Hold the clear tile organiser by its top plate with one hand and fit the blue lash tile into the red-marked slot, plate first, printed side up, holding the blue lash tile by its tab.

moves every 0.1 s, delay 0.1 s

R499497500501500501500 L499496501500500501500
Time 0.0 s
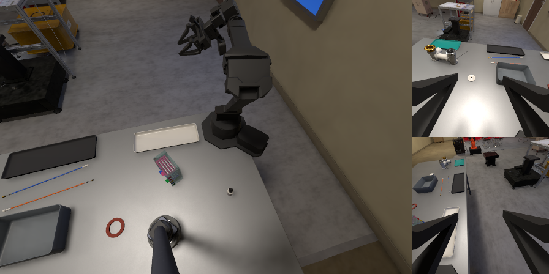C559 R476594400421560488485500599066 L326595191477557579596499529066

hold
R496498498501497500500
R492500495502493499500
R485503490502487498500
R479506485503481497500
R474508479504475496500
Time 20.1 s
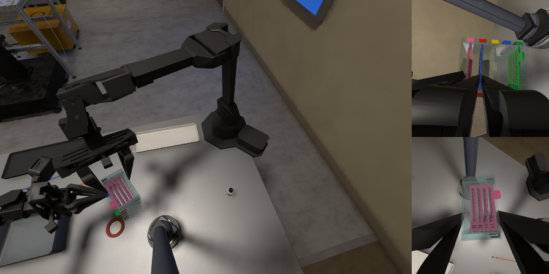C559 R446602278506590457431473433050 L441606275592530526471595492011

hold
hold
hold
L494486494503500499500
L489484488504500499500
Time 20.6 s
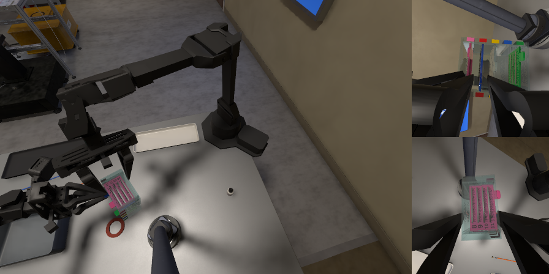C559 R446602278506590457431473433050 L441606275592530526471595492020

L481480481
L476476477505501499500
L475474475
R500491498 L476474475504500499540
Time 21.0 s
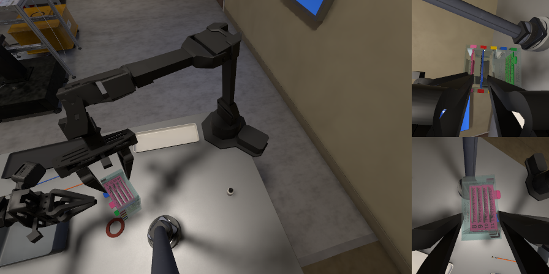C559 R446602278506590457431473433050 L435603269592529526472596493020

R502495502498500501500 L479474477503500499540
R505501508498500499500 L482477480503500500540
R509506516499500498500 L488481486503500500532
R511507523499500497500
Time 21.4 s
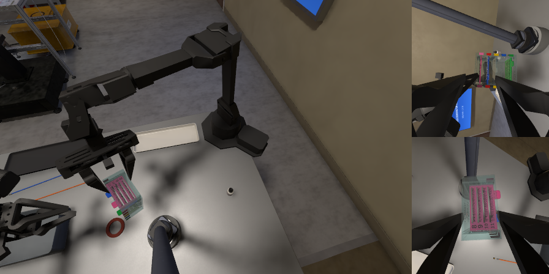C559 R447605279508590458431475433050 L429598264592529526472596494048

R514505529499501497500
R517507532500500496500 L500491495
R520513535500500495500
R523519537501500494500
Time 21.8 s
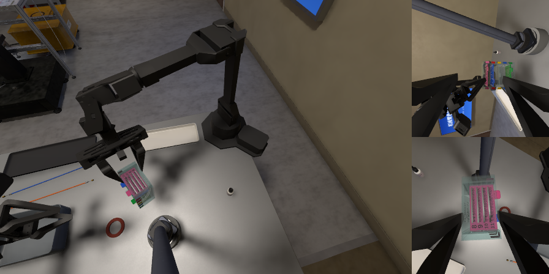C559 R451612288514591460429481432050 L428597263592529526472596494066

R524524538501501493500
R522527538501501493500
R518528535501501494500
R515527532500501495500
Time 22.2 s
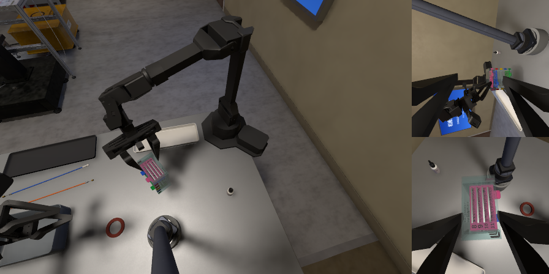C559 R459624302525590464428492431050 L428597263592529526472596494066

R512525525500501497500
R509523519499501498500
R506520512
R504517506
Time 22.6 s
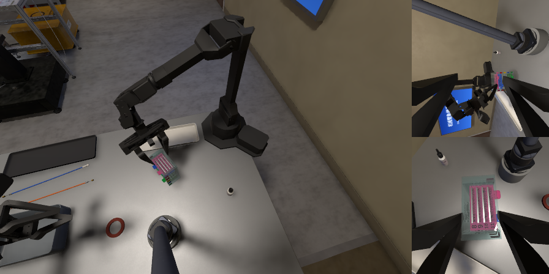C559 R462633309529589466428497431050 L428597263592529526472596494066

R501514502
R500512499499500501500
hold
R499503498
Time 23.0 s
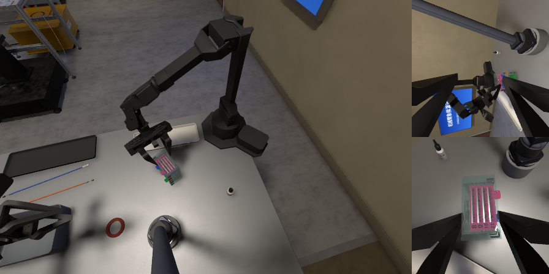C559 R463638311528589465428496431050 L428597263592529526472596494066

R500500498
hold
R500499498499500500516
hold
hold
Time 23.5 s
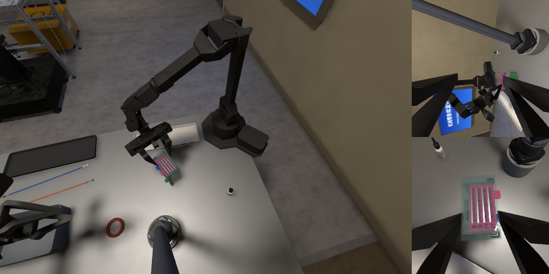C559 R463639311528589465428496431052 L428598263592529526472596494066

hold
R499497499
R497490502
R495481505
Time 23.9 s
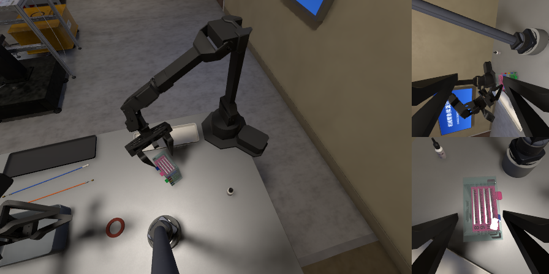C559 R463639311529589465428496431066 L428598263592529526472596494066

R491467508
R488455509
R488448510
R488447510
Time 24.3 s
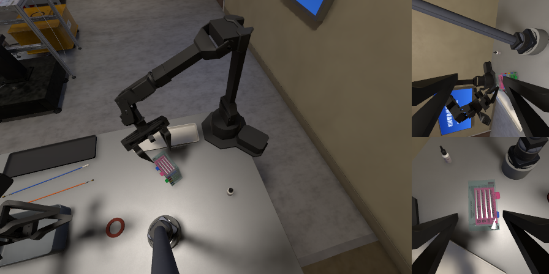C559 R461632313531589466428499431066 L428598263592529526472596494066

R490452510
R491459509
R494470506
hold
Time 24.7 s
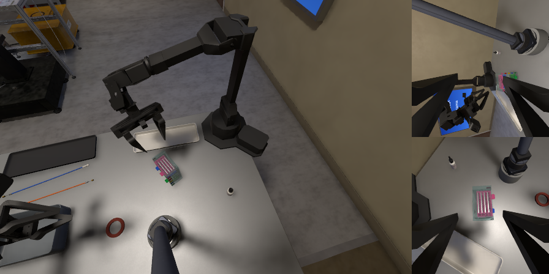C559 R459620316531589466428498431066 L428598263592529526472596494066

R497486501
hold
hold
hold
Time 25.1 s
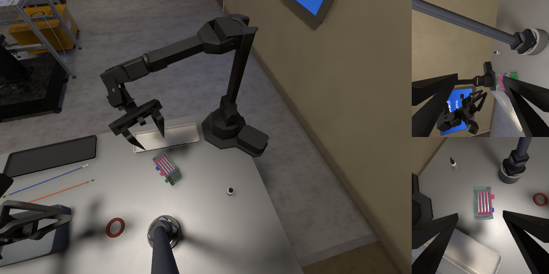C559 R459619317531589466428499431066 L428598263592529526472596494066

hold
hold
hold
hold
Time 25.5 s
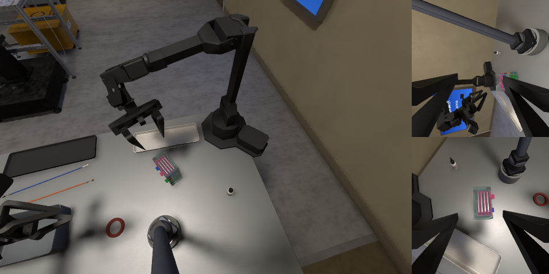C559 R459619317531589466428498431066 L428598263592529526472596494066

hold
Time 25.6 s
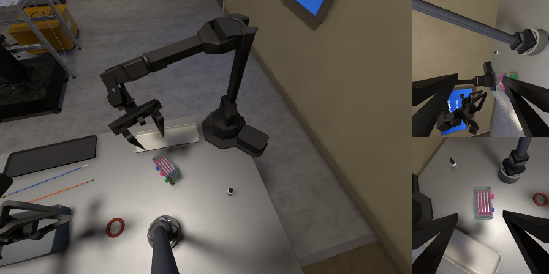C559 R459619317531589466428498431066 L428598263592529526472596494066

hold
hold
hold
hold
hold
hold
hold
hold
hold
R498490500
hold
hold
hold
hold
hold
hold
hold
hold
hold
hold
hold
hold
hold
hold
hold
hold
hold
hold
hold
hold
hold
L500491498
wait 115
done
